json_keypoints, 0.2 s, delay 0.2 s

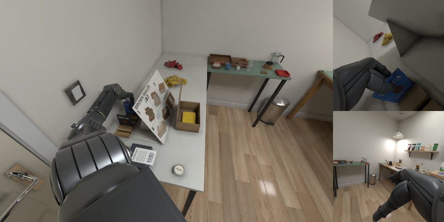R 416 -326 265, 42 55 -72, 91 -24 34, 81, tips 13 -10 103, 18 89 104, 3 90 105, -11 90 102, -24 88 86. L 339 748 122, 5 2 -100, -85 -53 -5, 6, tips 13 -28 105, 18 -47 105, 3 -45 105, -11 -42 102, -23 -43 91. Base. Head 52 43. Camera 102 67 696, 45 58 -68, 79 -61 0
{"right": {"points": [366.3, -392.2, 351.5, 370.7, -313.5, 247.9, 462.1, -337.9, 282.1], "thumb": [12.5, -10.5, 103.3], "index": [17.7, 89.1, 104.2], "middle": [3.4, 89.7, 105.2], "ring": [-10.5, 90.1, 102.1], "little": [-23.6, 88.0, 85.7]}, "left": {"points": [333.2, 745.1, 242.0, 327.7, 741.0, 121.5, 349.5, 754.6, 122.8], "thumb": [12.8, -27.6, 104.8], "index": [18.0, -46.7, 105.4], "middle": [3.3, -45.2, 105.2], "ring": [-11.0, -42.4, 101.9], "little": [-23.5, -43.2, 91.3]}, "base": [0.0, 0.0, 0.000], "head": [0.909, 0.749]}

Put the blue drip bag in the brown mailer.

{"right": {"points": [366.1, -392.5, 351.4, 370.5, -313.7, 247.9, 461.9, -338.1, 282.2], "thumb": [12.5, -10.3, 103.3], "index": [17.8, 89.0, 104.3], "middle": [3.3, 89.6, 105.3], "ring": [-10.6, 89.9, 102.2], "little": [-23.6, 87.8, 85.8]}, "left": {"points": [313.8, 726.8, 318.9, 326.6, 737.5, 199.7, 343.1, 747.8, 204.0], "thumb": [16.0, -57.7, 90.5], "index": [16.8, -31.2, 97.9], "middle": [4.4, -35.8, 101.1], "ring": [-9.9, -38.9, 100.4], "little": [-23.4, -43.1, 91.3]}, "head": [0.907, 0.749]}
